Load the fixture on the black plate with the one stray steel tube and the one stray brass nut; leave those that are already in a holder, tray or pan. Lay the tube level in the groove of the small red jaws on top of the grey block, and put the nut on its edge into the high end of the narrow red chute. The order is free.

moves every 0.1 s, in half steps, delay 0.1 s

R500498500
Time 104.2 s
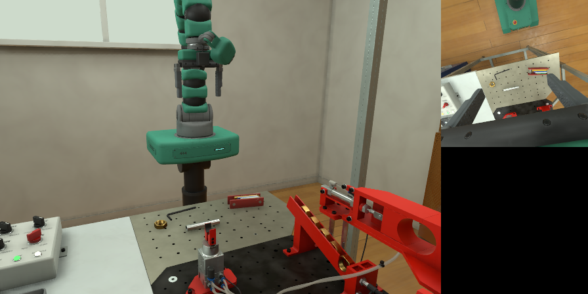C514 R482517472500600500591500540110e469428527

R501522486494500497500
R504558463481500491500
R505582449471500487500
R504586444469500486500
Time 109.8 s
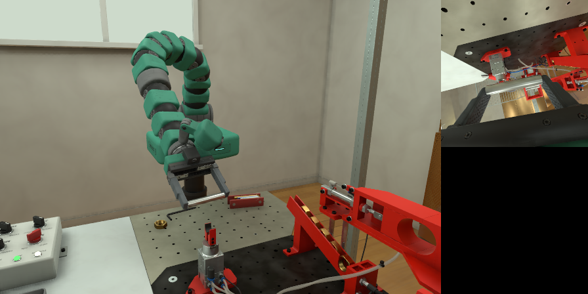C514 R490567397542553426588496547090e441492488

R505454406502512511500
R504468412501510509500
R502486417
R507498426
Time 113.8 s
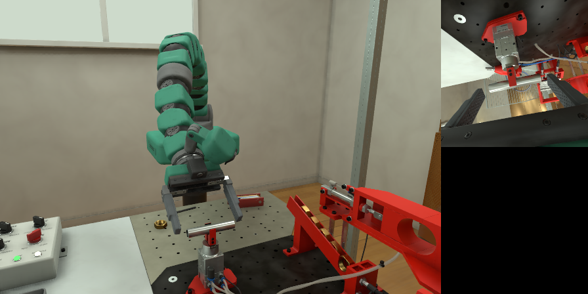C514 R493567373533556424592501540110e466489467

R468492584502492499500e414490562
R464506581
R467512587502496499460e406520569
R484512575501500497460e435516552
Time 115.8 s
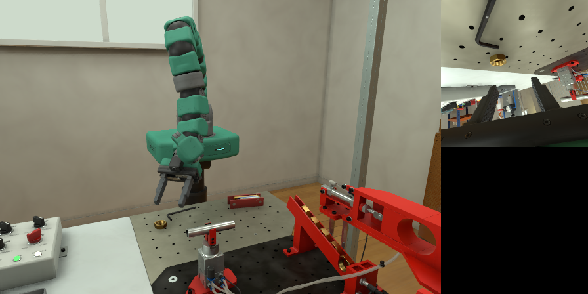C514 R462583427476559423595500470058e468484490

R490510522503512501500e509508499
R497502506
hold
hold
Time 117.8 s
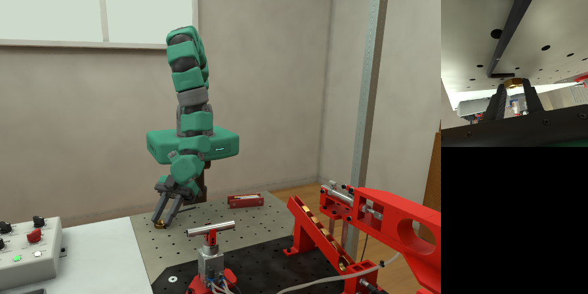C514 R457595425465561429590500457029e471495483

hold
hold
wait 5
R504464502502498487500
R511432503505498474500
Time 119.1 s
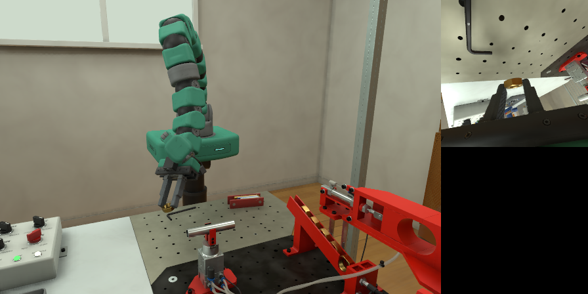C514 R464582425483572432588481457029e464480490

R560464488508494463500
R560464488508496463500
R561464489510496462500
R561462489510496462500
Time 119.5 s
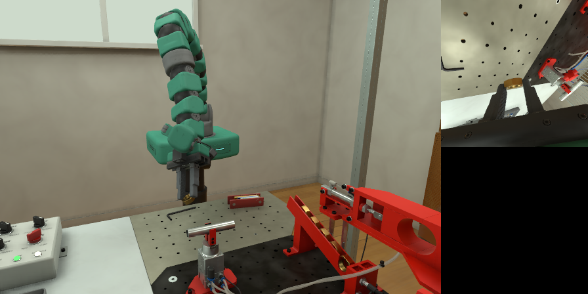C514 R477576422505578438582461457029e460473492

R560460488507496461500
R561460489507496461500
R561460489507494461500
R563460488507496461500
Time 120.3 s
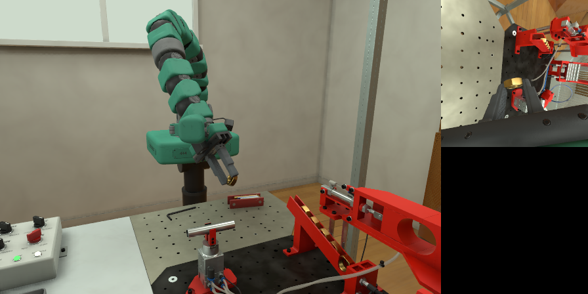C514 R505562417549572451554431452029e454471489

R566484486519496470500
R566490482521498473500
R571494483525496476500
R570498482526496478500
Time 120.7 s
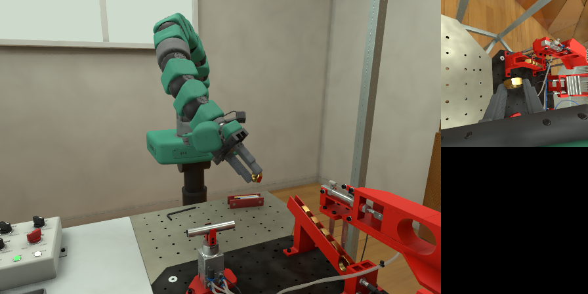C514 R520560414564568464541430441029e461473482

R569502483526496478500
R562500487523496480500
R541502490515498486500
R519502493508500493500
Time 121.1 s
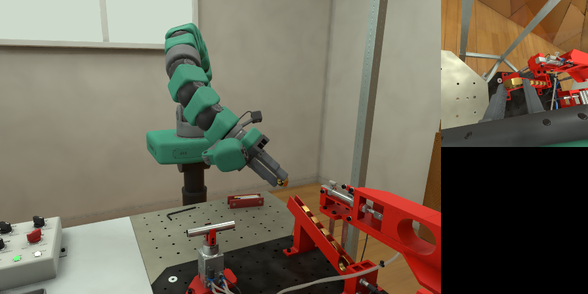C514 R534561410574564479534437430029e471480471

R505500497
hold
hold
hold
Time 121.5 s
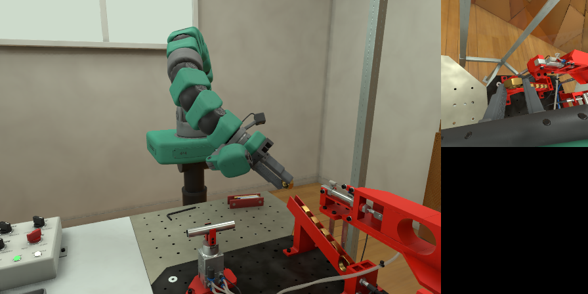C514 R536562409575563480533438429029e472483469

hold
R505502497499502498500
R509510492
R508510493
R502506496
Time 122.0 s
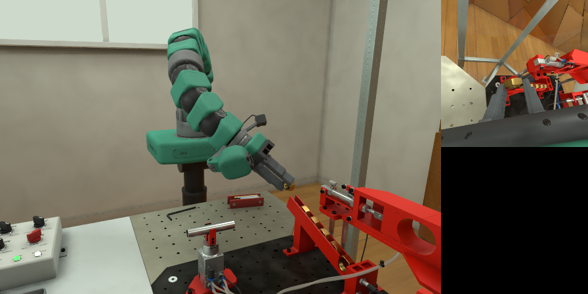C514 R537564409576562480532438429029e473485469

R502502499
R502502499
R500500500
R498500501
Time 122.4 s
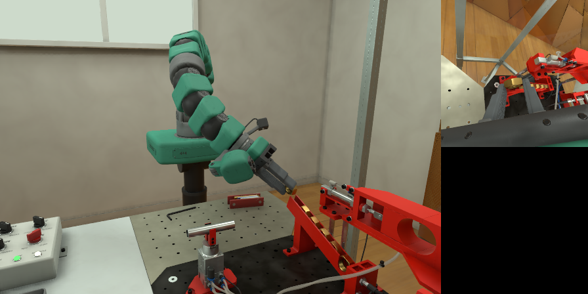C514 R538565408576562479532438429029e474486468

hold
hold
hold
R501504497
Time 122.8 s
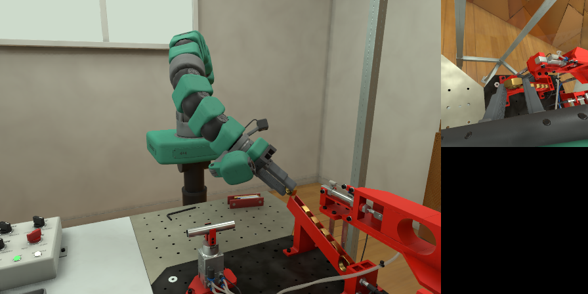C514 R537565408576562479532438429029e474486468

R501510495
R501514495
R502514496500502500500
R502514496
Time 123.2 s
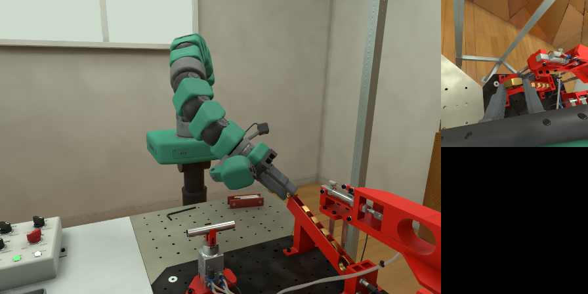C514 R538568406576562479532438429029e474489466

R502510496
R502504499
hold
R500498500500500500500
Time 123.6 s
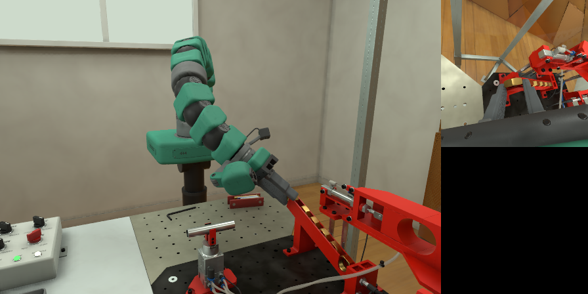C514 R538570405575562479531438428029e475491465

hold
R500498500500500500515
hold
hold
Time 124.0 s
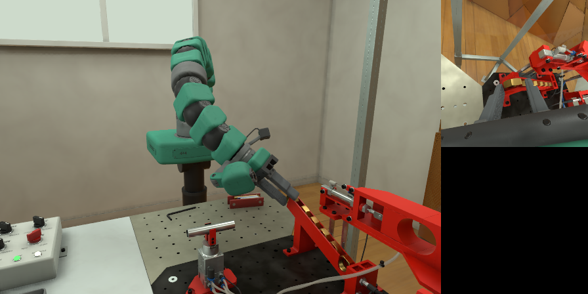C514 R538571405575562480532438428044e475491465

hold
R499492503
R496470514
R489446525500500500540
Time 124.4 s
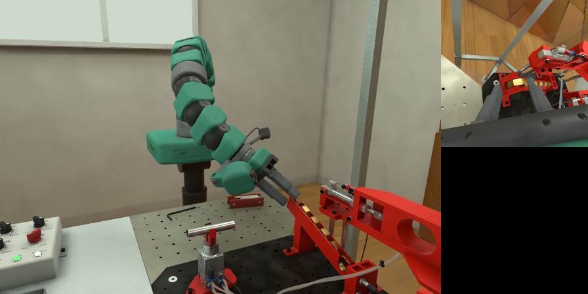C514 R538570406575562479531438428044e475491465

R482436536500500500540
R474436543500500500540
R465434555500498500540
R461440560503498501530
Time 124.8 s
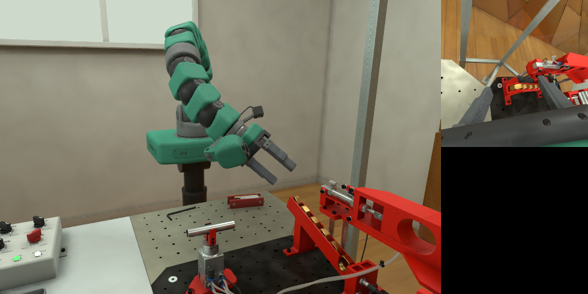C514 R534557414575562478531438428084e470479473

R473462537
R491486512
R499496498500498500500
R497498499
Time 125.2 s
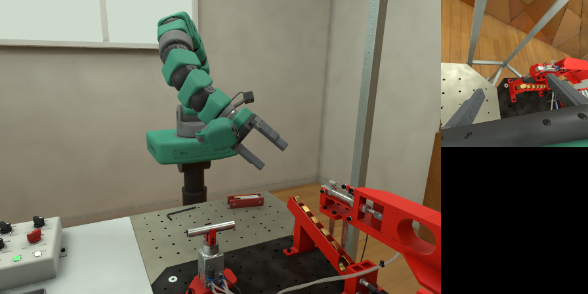C514 R530550420575562479531438428110e464471480

hold
hold
hold
hold
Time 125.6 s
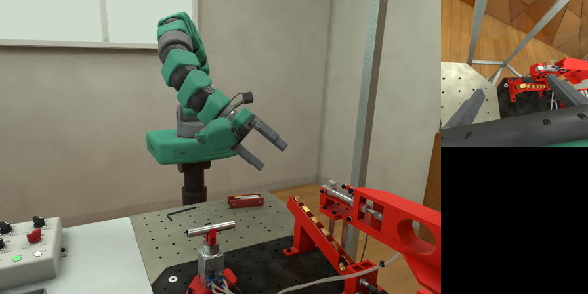C514 R529550420575562479531438428110e464471480

hold
hold
hold
hold
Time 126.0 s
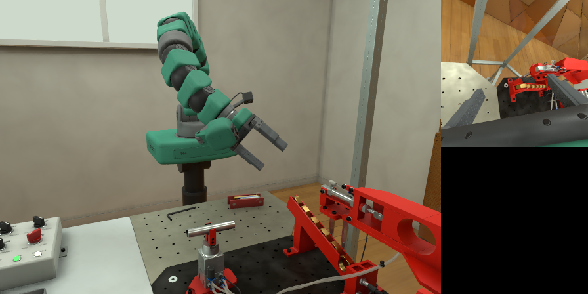C514 R529550420575562479531438428110e464471480

hold
hold
hold
hold
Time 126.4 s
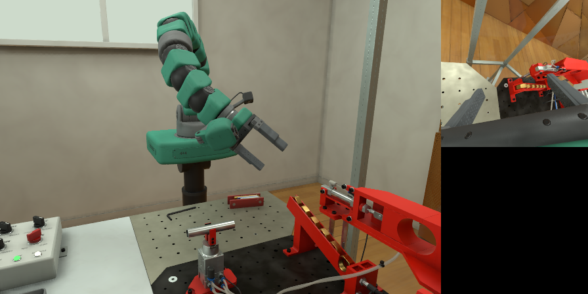C514 R529550420575562479531438428110e464471480

done
